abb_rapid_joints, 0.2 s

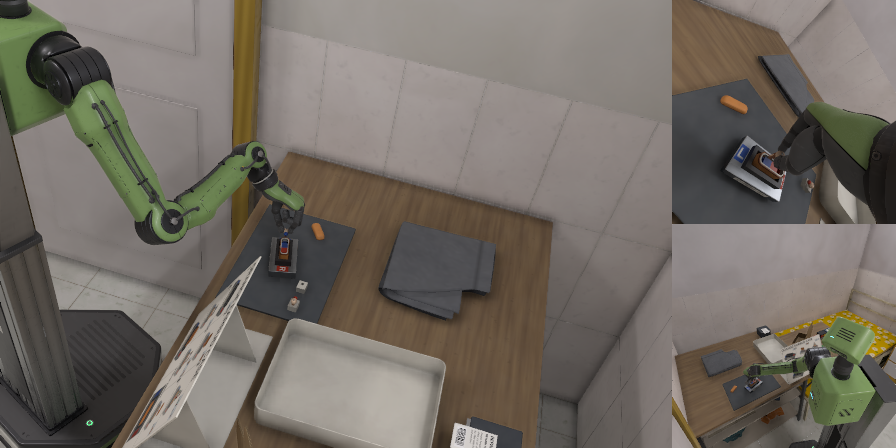R joints -2 38 104 -89 53, 414 -455 108, -18 -15 -97, 63 -78 1, 0, tips 15 35 125, 16 57 126, 7 44 69, -10 41 61. Torso joints 804. Camera -573 -1288 1312, 61 42 -67, 65 -76 11
MoveAbsJ [-2.1,37.9,104.2,-89.1,52.6], vmax, fine, tool0;
g_MoveTo 0.5;
Set_thumb [15.1,34.8,124.7];
Set_index [16.2,56.7,126.1];
Set_middle [6.6,43.8,68.7];
Set_ring [-9.6,41.2,61.3];
Set_torso [804.1];

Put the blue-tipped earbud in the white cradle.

MoveAbsJ [-1.8,37.7,103.8,-89.2,52.3], vmax, fine, tool0;
g_MoveTo 0.0;
Set_thumb [15.9,40.2,123.4];
Set_index [16.9,50.9,124.7];
Set_middle [6.5,43.7,69.2];
Set_ring [-9.6,41.2,61.2];
Set_torso [783.1];
